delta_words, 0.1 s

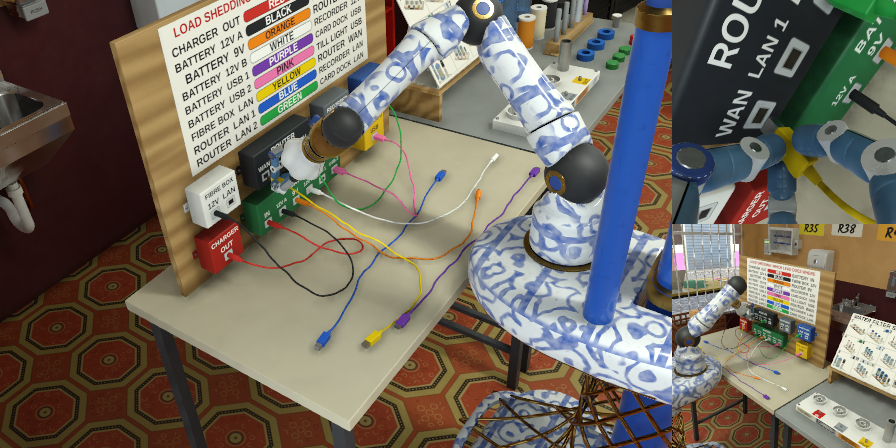R -182 788 1228, -58 68 45, 55 73 -40, 7, tips 0 -8 144, 14 6 145, -11 5 146. Base. Camera 975, -5 60 80, 100 8 0

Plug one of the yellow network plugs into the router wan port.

R left 6 away 4 tipaway 1 cw 1 tipleft 1 close 7t500499501i479497488m522497488 B500500500
